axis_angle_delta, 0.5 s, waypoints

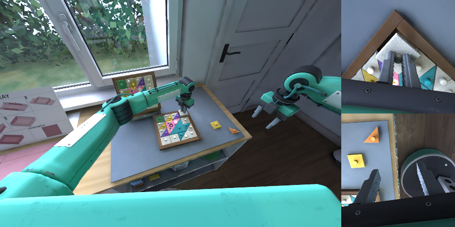R 432 -432 993, -1 0 -100, -92 -40 1, 60. L 657 -113 827, 0 1 -100, -71 -71 0, 13. Base. Head -2 49. Camera 133 -7 1401, 66 -2 -75, -4 -100 0

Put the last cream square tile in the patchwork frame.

right position: 0.0 0.0 0.0; rotation: -0.99 -0.13 0.01 0.1
left position: 0.1 0.1 -0.6; rotation: -0.40 -0.86 0.32 0.3; gripper: 0.8
base: 0.0 0.0 0.0
head: -0.1 0.0
